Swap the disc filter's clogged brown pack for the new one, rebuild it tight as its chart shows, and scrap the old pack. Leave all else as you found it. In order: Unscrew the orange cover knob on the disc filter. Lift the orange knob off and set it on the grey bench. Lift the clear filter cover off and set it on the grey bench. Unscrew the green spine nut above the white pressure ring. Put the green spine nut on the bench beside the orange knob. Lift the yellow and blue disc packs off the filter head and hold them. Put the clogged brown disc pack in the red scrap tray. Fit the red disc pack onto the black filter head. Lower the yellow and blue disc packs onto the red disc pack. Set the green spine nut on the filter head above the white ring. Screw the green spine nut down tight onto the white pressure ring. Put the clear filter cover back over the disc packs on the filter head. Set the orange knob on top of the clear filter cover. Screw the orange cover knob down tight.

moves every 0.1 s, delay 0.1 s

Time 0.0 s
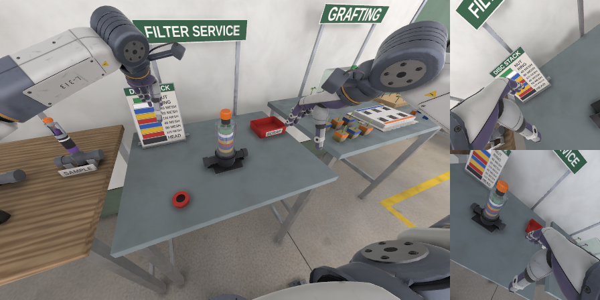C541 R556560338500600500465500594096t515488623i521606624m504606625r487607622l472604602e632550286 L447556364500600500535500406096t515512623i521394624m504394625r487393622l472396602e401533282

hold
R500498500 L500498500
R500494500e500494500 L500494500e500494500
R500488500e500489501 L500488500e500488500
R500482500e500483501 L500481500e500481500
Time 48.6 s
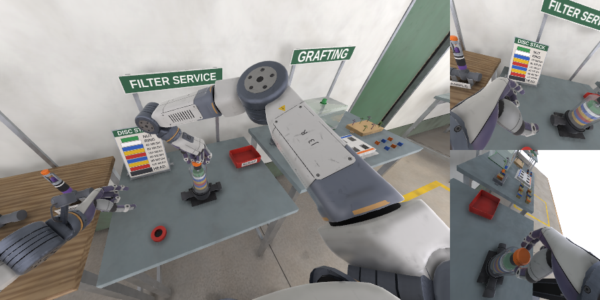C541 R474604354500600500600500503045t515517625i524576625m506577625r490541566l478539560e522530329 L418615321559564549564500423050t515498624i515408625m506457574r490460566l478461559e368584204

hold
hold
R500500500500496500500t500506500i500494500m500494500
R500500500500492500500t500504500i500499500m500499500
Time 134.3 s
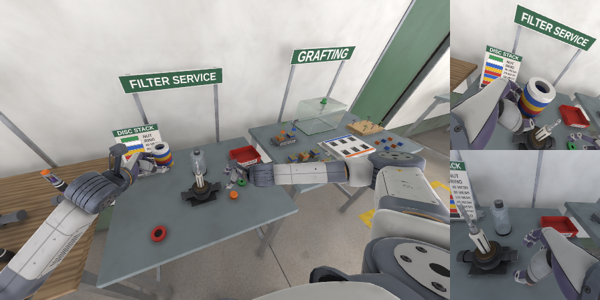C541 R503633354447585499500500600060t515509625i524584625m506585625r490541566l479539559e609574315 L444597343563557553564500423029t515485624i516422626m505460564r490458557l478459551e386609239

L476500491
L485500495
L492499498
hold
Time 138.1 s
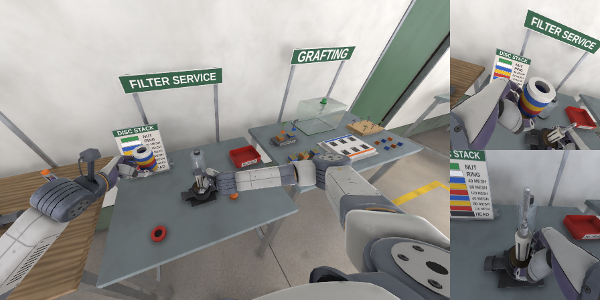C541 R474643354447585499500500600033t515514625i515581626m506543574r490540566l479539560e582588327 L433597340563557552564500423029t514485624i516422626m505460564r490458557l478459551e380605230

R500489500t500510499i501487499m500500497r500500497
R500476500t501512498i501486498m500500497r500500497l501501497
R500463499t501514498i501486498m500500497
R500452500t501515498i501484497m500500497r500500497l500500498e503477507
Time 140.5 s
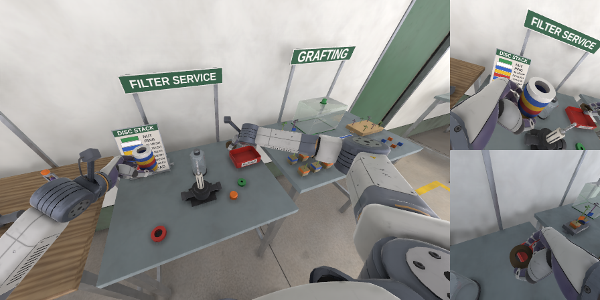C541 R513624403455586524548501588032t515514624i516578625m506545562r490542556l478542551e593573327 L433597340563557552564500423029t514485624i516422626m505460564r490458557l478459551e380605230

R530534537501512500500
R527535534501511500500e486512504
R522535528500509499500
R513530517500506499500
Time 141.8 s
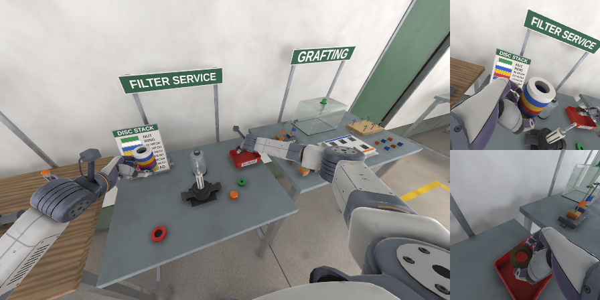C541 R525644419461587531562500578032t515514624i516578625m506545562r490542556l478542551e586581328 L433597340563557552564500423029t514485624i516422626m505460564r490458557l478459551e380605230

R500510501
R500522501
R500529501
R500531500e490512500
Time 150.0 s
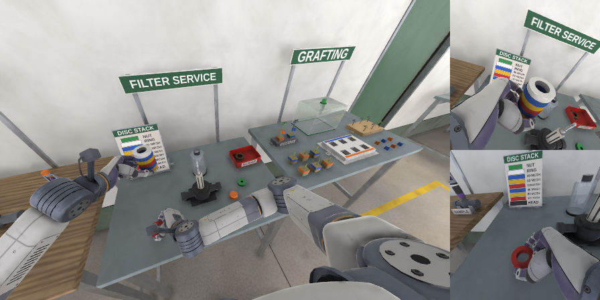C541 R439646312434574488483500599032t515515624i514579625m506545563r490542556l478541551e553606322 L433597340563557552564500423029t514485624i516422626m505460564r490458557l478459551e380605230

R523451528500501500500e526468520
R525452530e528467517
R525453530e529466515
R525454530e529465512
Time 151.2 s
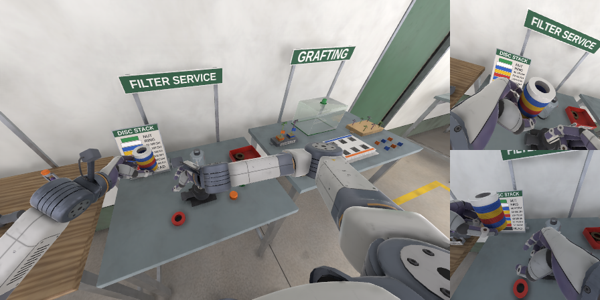C541 R457611333434574490485500599021t515522624i515572625m506543574r491540566l479539560e574581332 L433597340563557552564500423029t514485624i516422626m505460564r490458557l478459551e380605230

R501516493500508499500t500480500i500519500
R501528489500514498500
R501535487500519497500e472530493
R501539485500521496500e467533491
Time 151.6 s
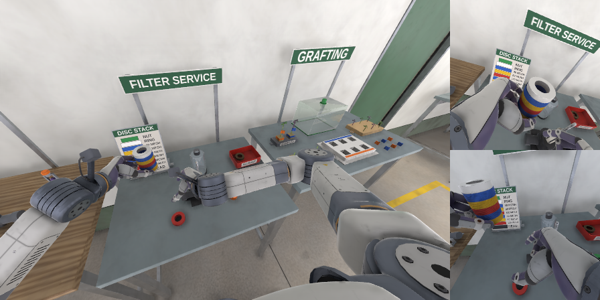C541 R458620330435576500501501600052t515501625i515592625m506544574r491540566l479539560e568589330 L433597340563557552564500423029t514485624i516422626m505460564r490458557l478459551e380605230

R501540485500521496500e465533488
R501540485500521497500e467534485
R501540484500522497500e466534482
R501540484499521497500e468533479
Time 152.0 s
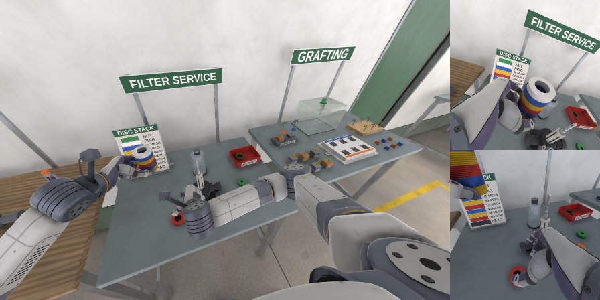C541 R458633326440578516525500597052t515501624i515592625m506544574r491540566l479539560e558599327 L433597340563557552564500423029t514485624i516422626m505460564r490458557l478459551e380605230

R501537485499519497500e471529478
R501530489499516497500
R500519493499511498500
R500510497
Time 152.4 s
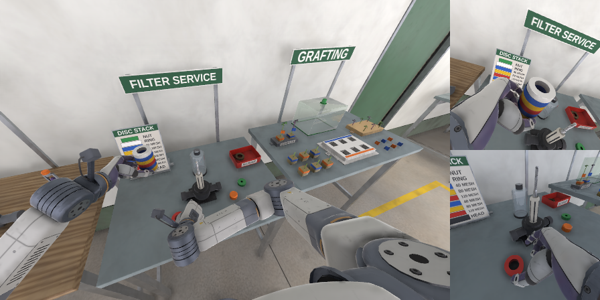C541 R459646321448581528547500588052t515501624i515592625m506544574r491540566l479539560e548610319 L433597340563557552564500423029t514485624i516422626m505460564r490458557l478459551e380605230

R500504499500502500500
hold
hold
hold
R496505501t500501500i500499500
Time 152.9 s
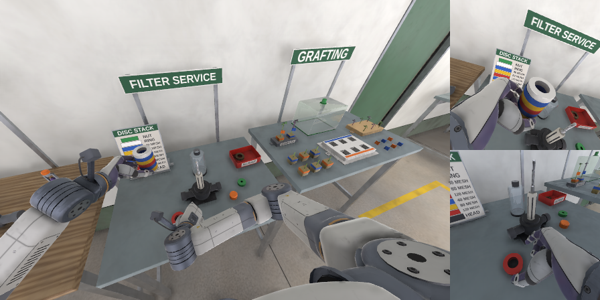C541 R459648321449581530550500587052t515501624i515592625m506544574r491540566l479539560e546612317 L433597340563557552564500423029t514485624i516422626m505460564r490458557l478459551e380605230

R492511502t500506501i500494501m500500499r499501499l500500499e496508492
R486520504t500503500i500498500m500499500r499500500l500499500e493514486
R483525505t500506500i500494500m500500499r500500499l500500499
R486523504t501511500i501490500m500500497r500500497l500500498
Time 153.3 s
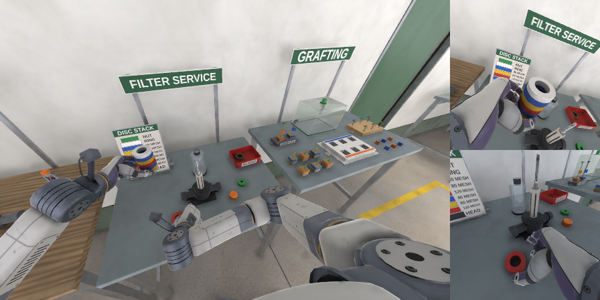C541 R456652322449581530550500587047t515504625i515589626m506543574r490540566l479539559e545614315 L433597340563557552564500423029t514485624i516422626m505460564r490458557l478459551e380605230

R493517503500500500500t500501500i500498500m500501500r500501500l501500500
R497509501t500496500i500505500m500500501r500500501l500500501
Rr500500502
R500501500l500500501
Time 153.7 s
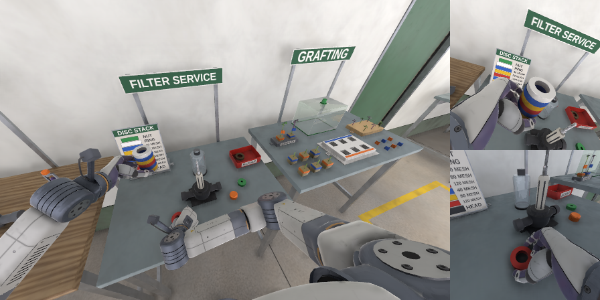C541 R453659323449581530550500587042t515508625i515585626m506544573r490540565l479539559e542617312 L433597340563557552564500423029t514485624i516422626m505460564r490458557l478459551e380605230

hold
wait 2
Rt500504500i500496500
Rt500510500i500490500
Ri500490500
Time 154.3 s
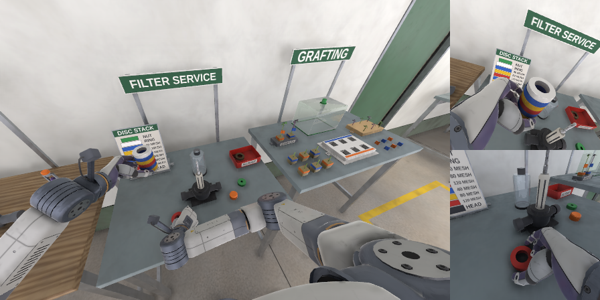C541 R453659323449581530550500587045t515505625i515588626m506543574r490540566l479539560e542617312 L433597340563557552564500423029t514485624i516422626m505460564r490458557l478459551e380605230

Rt500509500i500490500
Rt500509500
Rt500499500i500499500
Rt500505499i500493499m500500499r500500499l500500499
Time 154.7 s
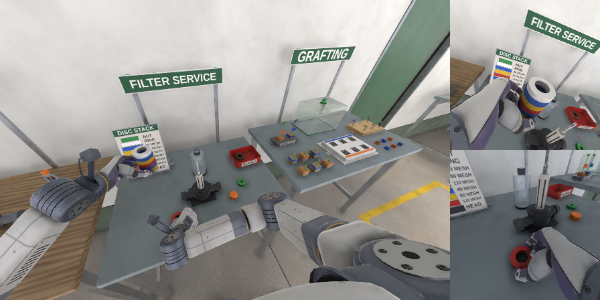C541 R453659323449581530550500587033t515513625i515580626m506543574r490540566l479539560e542617312 L433597340563557552564500423029t514485624i516422626m505460564r490458557l478459551e380605230

Rt500511498i501486497m500500497r500500497l501500497
R500499500t501516498i502483497
R500495500t501516498m500500497r500500497
R500488500t501520497i502483497m500500497r500500497l501500497
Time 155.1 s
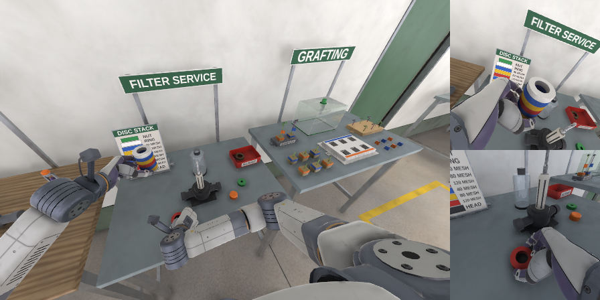C541 R453659323449581530550500587033t515513624i515577625m506543571r490540563l479539557e542617312 L433597340563557552564500423029t514485624i516422626m505460564r490458557l478459551e380605230

R501476501m500500497
R502464503m500500497r500500497e498488511
R505452508t501519497m500500497r500500497l500500498e500483516
R509446513e503479519
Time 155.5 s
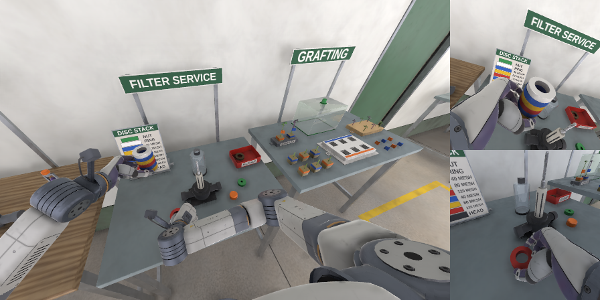C541 R454646324449581530550500587032t515513624i515577625m506544567r490540560l479539554e542613315 L433597340563557552564500423029t514485624i516422626m505460564r490458557l478459551e380605230

R512444517m500500497r500501497l500501498e506478519
R514444519e507477519
R514444520e507476519
R514444520t501518497m500501498r499501499l500501499e507472520
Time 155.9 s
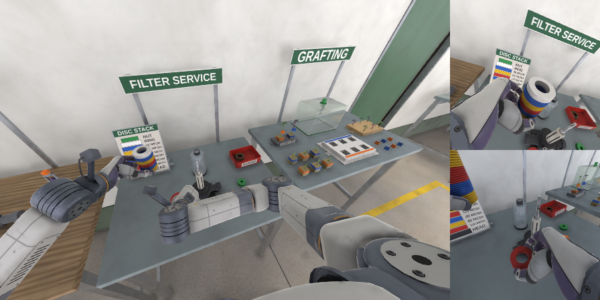C541 R458625331449581529550500587032t515513624i515577625m506544564r490540557l479540552e545605323 L433597340563557552564500423029t514485624i516422626m505460564r490458557l478459551e380605230

R514444520e507455527
R514444520e510443531
R516449523r500502499l500501499e516447526
R519458526
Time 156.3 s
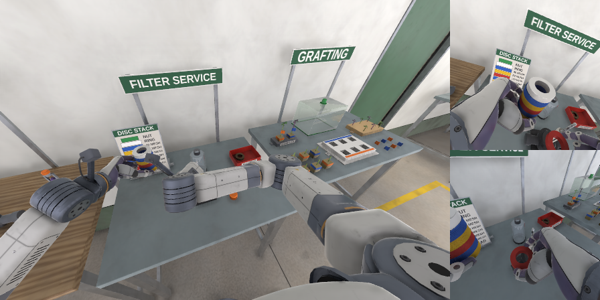C541 R463607338449581530550500587033t515513624i515577625m506545563r490541557l478541552e548592331 L433597340563557552564500423029t514485624i516422626m505460564r490458557l478459551e380605230

R523476532
R526492535
R522503530
R516505521
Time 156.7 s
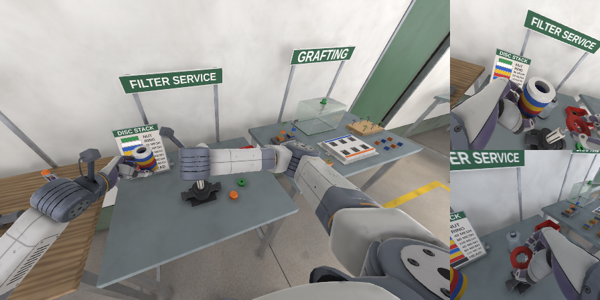C541 R472599350449581529550500587033t515513624i515577625m506545563r490543556l478542551e558582334 L433597340563557552564500423029t514485624i516422626m505460564r490458557l478459551e380605230

R507503511
R502501504
hold
hold
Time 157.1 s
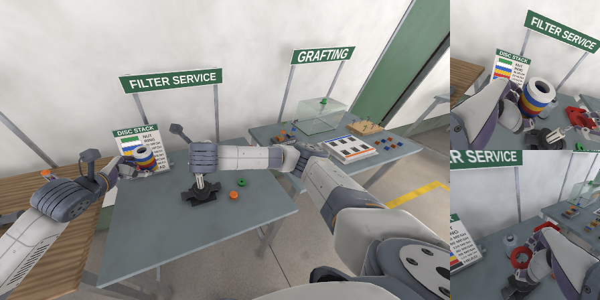C541 R474600354449581529550500587033t515513624i515577625m506545563r490543556l478542551e564583334 L433597340563557552564500423029t514485624i516422626m505460564r490458557l478459551e380605230

hold
R501506501e501498500
R500513501
R500526502
R500535501
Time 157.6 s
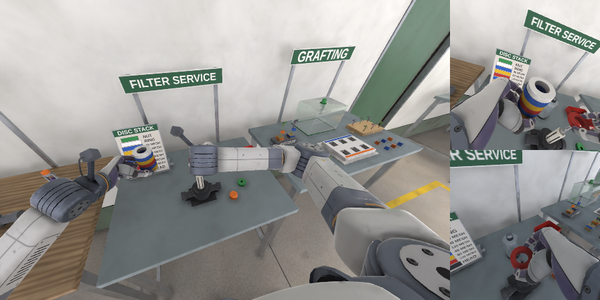C541 R474603354449581530550500587033t515513624i515577625m506545563r490543556l478542551e565582334 L433597340563557552564500423029t514485624i516422626m505460564r490458557l478459551e380605230

R501539500
R501537500e504514493
R500530500
R500522500
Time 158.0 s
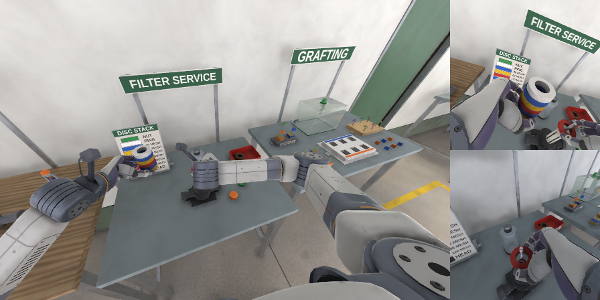C541 R474617355449581530550500587033t515513624i515577625m506545563r490543556l478542551e567589331 L433597340563557552564500423029t514485624i516422626m505460564r490458557l478459551e380605230

R500516500
R500513499
R500509499
hold
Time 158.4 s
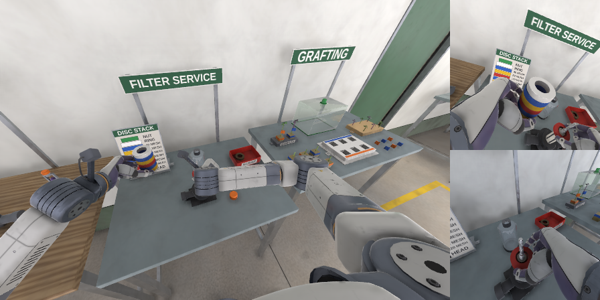C541 R474623354449581530550500587033t515513624i515577625m506545563r490543556l478542551e568592329 L433597340563557552564500423029t514485624i516422626m505460564r490458557l478459551e380605230

R500500500
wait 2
R500506500
R500514500
R500527500e501509495
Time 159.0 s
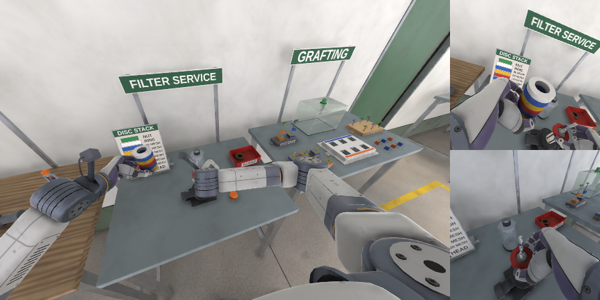C541 R474626354449581529550500587033t515513624i515577625m506545563r490543556l478542551e568593329 L433597340563557552564500423029t514485624i516422626m505460564r490458557l478459551e380605230

R501535500e501511494
R500538500e500512493
R500534500
R500524500
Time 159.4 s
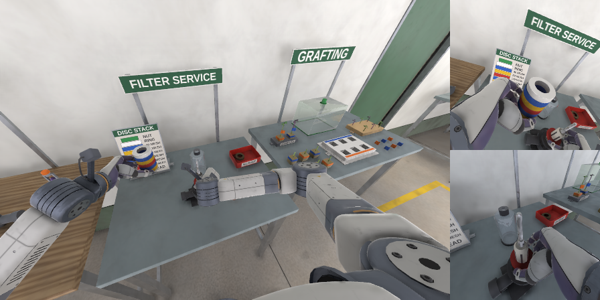C541 R474639355449581530550500587033t515513624i515577625m506545563r490543556l478542551e568598326 L433597340563557552564500423029t514485624i516422626m505460564r490458557l478459551e380605230

R501516499
R500507500
R500503500
hold
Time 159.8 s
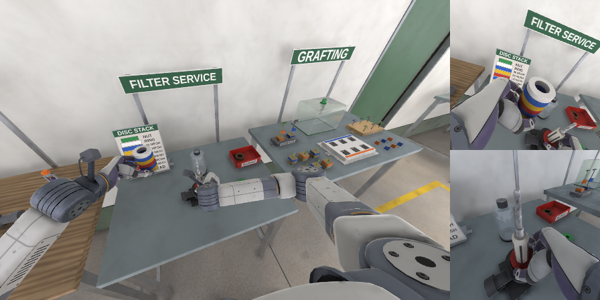C541 R474643355449581530550500587033t515513624i515577625m506545563r490543556l478542551e568600325 L433597340563557552564500423029t514485624i516422626m505460564r490458557l478459551e380605230

hold
Rt500509499i500491499
Rt499500500i500499500
Rt500498500i500502500
Rt500496500i500504500
Rt500491500i500511500m500499503r500499502l500499501
Ri500511500m500500506r500497503l501497503
Rt500495500i500507500m500500506r500498506l500499504
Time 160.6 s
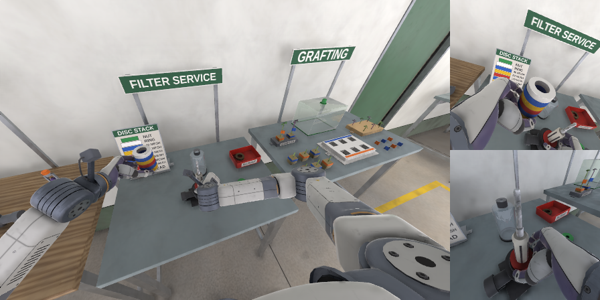C541 R475643355449581530550500587040t515508624i515582625m506544563r490543556l478542551e568600325 L433597340563557552564500423029t514485624i516422626m505460564r490458557l478459551e380605230

Rt500499500m500500506r500499504l500499503
Rt500501500m500500505r500500503l500501504
Rm500499505r500500502l501499505
R503499498r500500502
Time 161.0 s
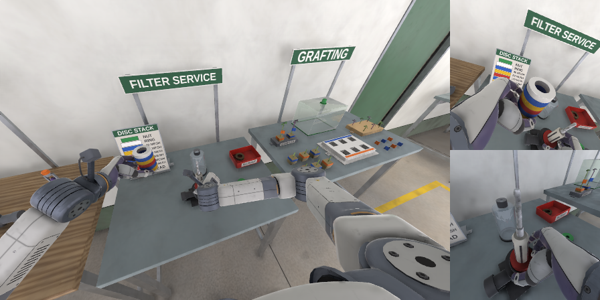C541 R475643355449581530550500587048t515504624i515589625m506544572r490540562l478540556e568600325 L433597340563557552564500423029t514485624i516422626m505460564r490458557l478459551e380605230

R508498495r500500502
R519496489r500500502 L502500500
R531494483r500500502e528494496 L506500502
R541492483499498498500r500500502 L515500504
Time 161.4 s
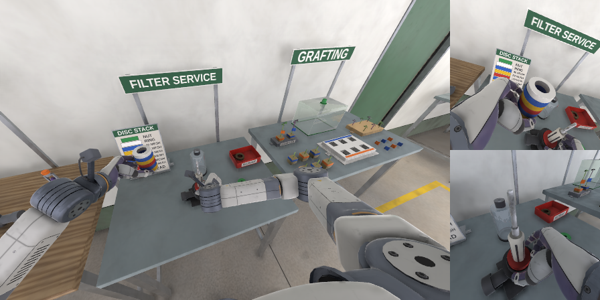C541 R479642352449581530550500587047t515504624i515589625m506543574r490540564l479539559e574599324 L434597340563557552564500423029t514485624i516422626m505460564r490458557l478459551e381606231

R547492492497495495500 L524500508
R547494506495492491500 L533500511
R542497518494489489500e541468495 L539502514
R537499526494487487500e534465497 L543502515
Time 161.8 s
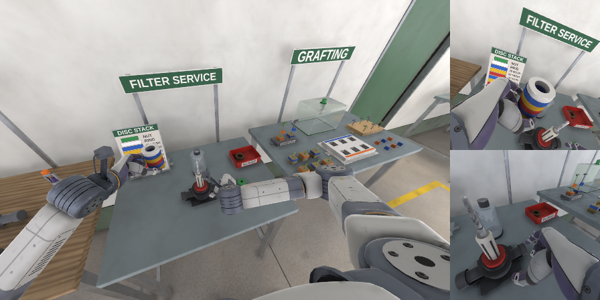C541 R494640349452584524545500589047t515504624i515589625m506543574r490540566l479539559e587593322 L441597342563557552564500423029t514485624i516422626m505460564r490458557l478459551e385609237

R534499529494487486500 L545502515
R533499530495487486500 L545502515
R533499529496487486500 L544501515e531508531
R533500528496487486500 L540501513e528505527
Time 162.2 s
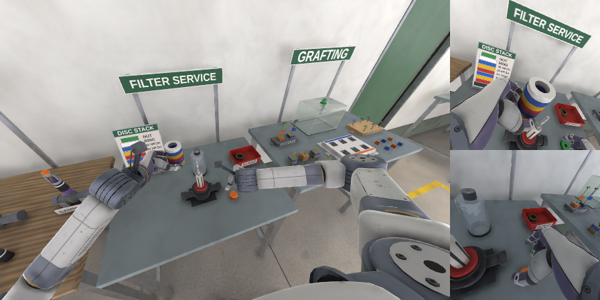C541 R508640359465593511530500595047t515504624i515589625m506543574r490540566l479539559e599582321 L458598348563557552564500423029t514485624i516422626m505460564r490458557l478459551e397614249

R532500528497487485500 L534501511e524503522
R528500524498489487500 L524504508
R521499518499491491500 L514506505
R512500510499495495500 L506507502
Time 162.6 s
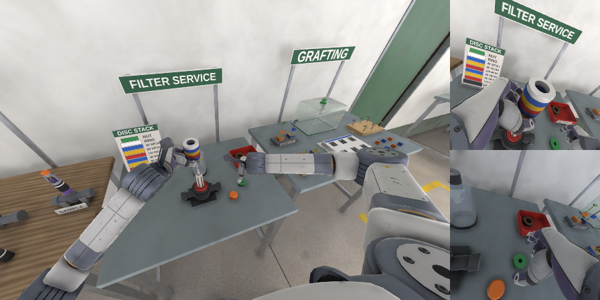C541 R521640370483599502512500599047t515504624i515589625m506543574r490540566l479539559e605574319 L471599353563557552564500423029t514485624i516422626m505460564r490458557l478459551e407616259

R505500505500498497500
hold
hold
hold
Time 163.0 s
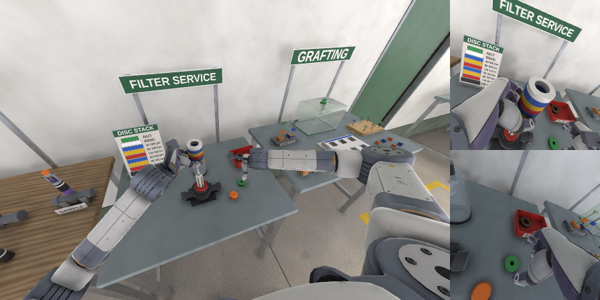C541 R524640372486599501509500600047t515504624i515589625m506543574r490540566l479539559e605574319 L472600353563557552564500423029t514485624i516422626m505460564r490458557l478459551e408617259

R500500499
Rt500498500i501503500m500500504
Rt500493501i504508501m499502521
Rt500488500i506512500m498523542
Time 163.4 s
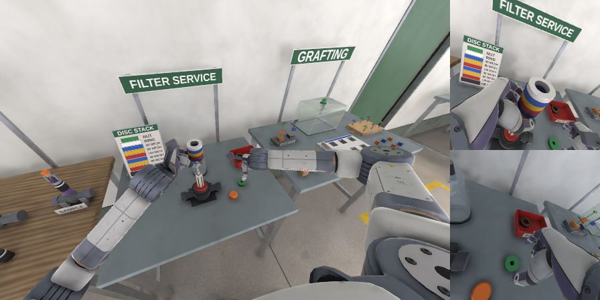C541 R524640372487599502509500600048t515503624i515591625m506543577r490540566l479539559e605574319 L472600353563557552564500423029t514485624i516422626m505460564r490458557l478459551e407617258

Rt500486498i506510499m500555545
Ri505509498m501554530
Rm502537511
Rm501519500
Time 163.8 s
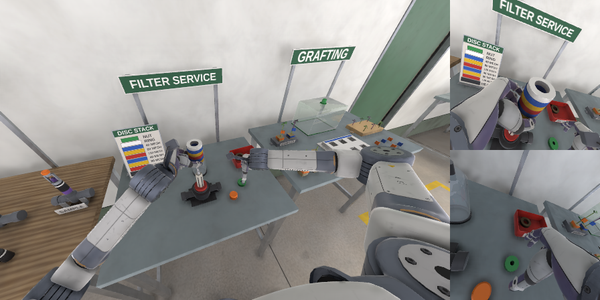C541 R524640372487599502509500600095t515489623i523604624m506593626r490540566l479539559e605574319 L472600353563557552564500423029t514485624i516422626m505460564r490458557l478459551e407617258

Rt500499500
hold
hold
hold
R500503500500495499500t500515501i500486501m500490500 L499503500
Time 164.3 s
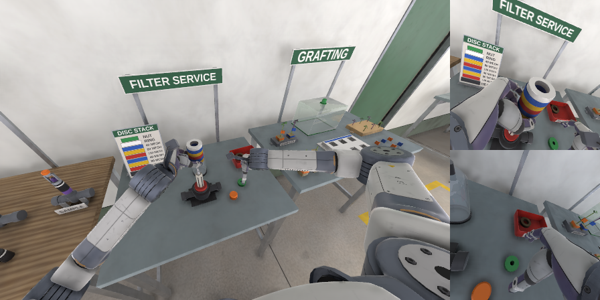C541 R524640372487599502509500600096t515487623i523606624m506606625r490540566l479539559e605574319 L472600353563557552564500423029t514485624i516422626m505460564r490458557l478459551e407617258

R499507500500489497500t500518501i500484501m500488500 L498508501
R499511500500484495500t500516501i500485501m500488500 L498518501
R499512500500482494500t500512500i500488500m500488500 L499526501
R500512501500481494500t500507500i500494500m500488500 L499533500
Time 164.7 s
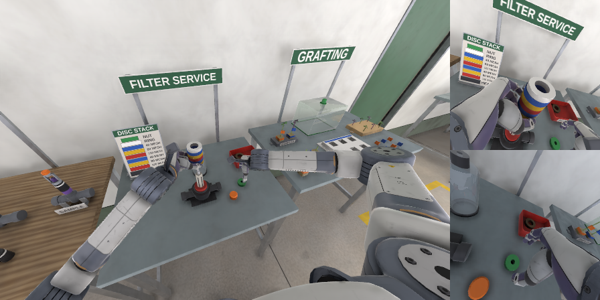C541 R523643372491600500495500600072t515505624i523590625m506594625r490540566l479539559e605574319 L472605354563557552564500423029t514485624i516422626m505460564r490458557l478459551e407618257

R500512500501481494500t500506500i500495500m500494500 L499535500e500510483
R499510500501483495500i500498500m500495500 L500532500e500508486
R499508500501487496500t500503500i500498500m500499500 L500526500e500507489
R499505500501492498500t500508500i500495500m500496500r500500498l500500498 L500521500e502506491
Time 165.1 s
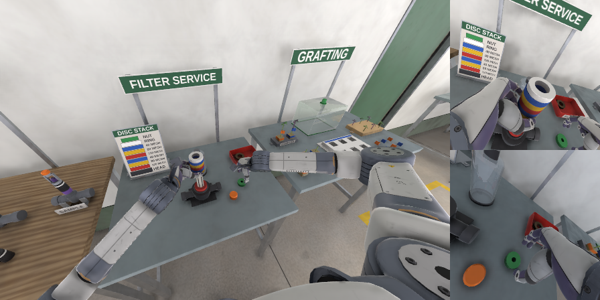C541 R523648372499600499470500595057t515512624i523583625m506584625r490540566l479539559e605573319 L472618354563557552564500423029t514485624i516422626m505460564r490458557l478459551e408622250

R500503500501496499500t500499500i500499500m500499500r499500500l500500501 L500518500
Rt500498500m500499500r500500501l500500501 L500517499
Rr500500501l500500501 L500516499
L500517500
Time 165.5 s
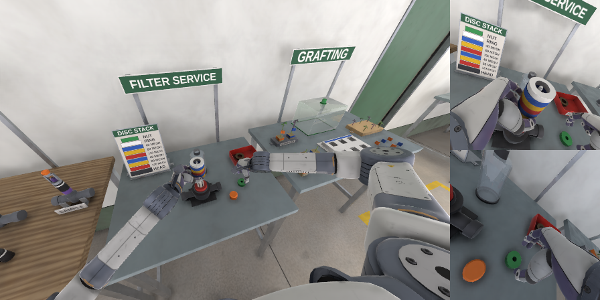C541 R523648372500600500466500594055t515512624i523582625m506582625r490540566l479539560e605574319 L472625354563557552564500423029t515486624i516423626m505460564r490458557l478459551e409624247

L500516501
L500517500
L500517500
L500517500
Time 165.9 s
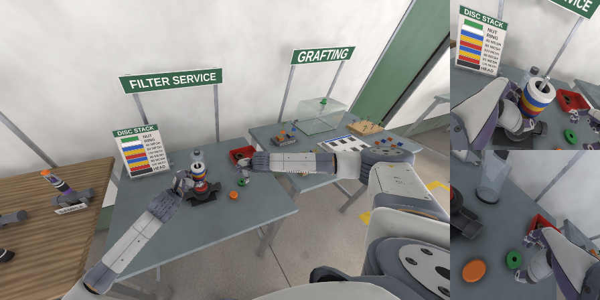C541 R523648372500600500466500594056t515511624i523582625m506582625r490540566l478539560e605574319 L472631354563557552564500423029t515486624i516423626m505460564r490458557l478459551e410626245

L500517500e501502496
L500517499
L500516500
L500513500
